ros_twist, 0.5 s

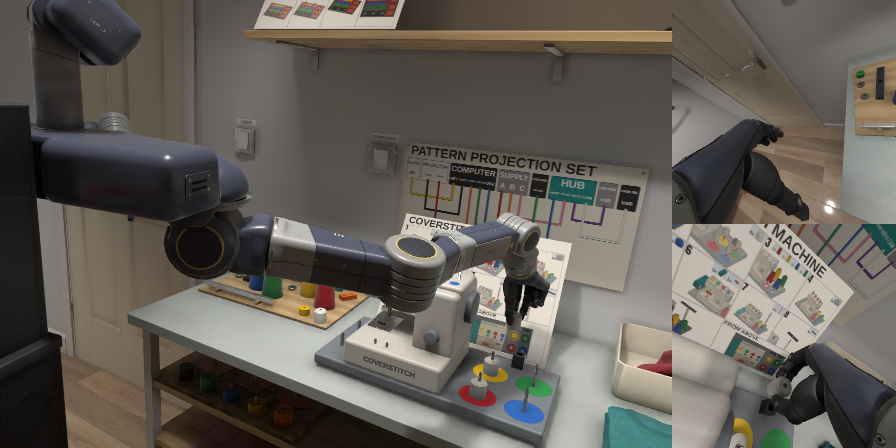R 557 -662 135, 0 0 -100, 94 -35 0, 22, tips 15 29 124, 24 66 125, 7 67 124, -10 42 56, -22 42 51. L 488 270 251, 0 0 -100, -86 -50 0, 96, tips 15 12 123, 21 -106 124, 4 -106 125, -13 -107 122, -28 -104 102. Base. Camera -527 -616 579, 92 31 -25, 34 -94 6

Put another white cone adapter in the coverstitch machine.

right_twist: {linear: {x: -0.159, y: -0.100, z: -0.037}, angular: {x: 0.00, y: 0.00, z: 0.00}}
right_gripper: {position: 0.007}
right_thumb: {thumb_x: 0.000, thumb_y: 0.000, thumb_z: 0.000}
right_index: {index_x: 0.000, index_y: 0.000, index_z: 0.000}
right_middle: {middle_x: 0.000, middle_y: 0.000, middle_z: 0.000}
right_ring: {ring_x: 0.000, ring_y: 0.000, ring_z: 0.000}
right_little: {little_x: 0.000, little_y: 0.000, little_z: 0.000}
left_twist: {linear: {x: 0.000, y: 0.000, z: 0.000}, angular: {x: 0.00, y: 0.00, z: 0.00}}
left_gripper: {position: 0.096}
left_thumb: {thumb_x: 0.000, thumb_y: 0.000, thumb_z: 0.000}
left_index: {index_x: 0.000, index_y: 0.000, index_z: 0.000}
left_middle: {middle_x: 0.000, middle_y: 0.000, middle_z: 0.000}
left_ring: {ring_x: 0.000, ring_y: 0.000, ring_z: 0.000}
left_little: {little_x: 0.000, little_y: 0.000, little_z: 0.000}
cmd_vel: {linear: {x: 0.000, y: 0.000}, angular: {z: 0.000}}
